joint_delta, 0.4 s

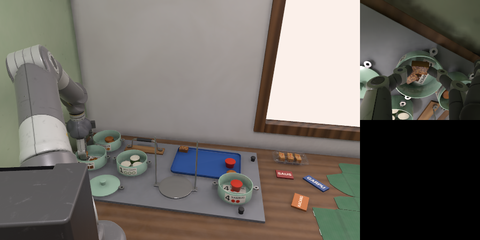R joints -23 54 -19 76 6 55 -25, 750 134 76, 10 2 -100, 98 15 10, 34, tips 0 -30 176, 30 120 161, 0 28 178, -30 121 160. Torso joints 736. Base. Camera -344 -183 777, 89 -9 -45, -9 -100 1

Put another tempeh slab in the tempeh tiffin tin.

R501510504503509479505506t500496500i500504496m500504501r500504497 B500500500
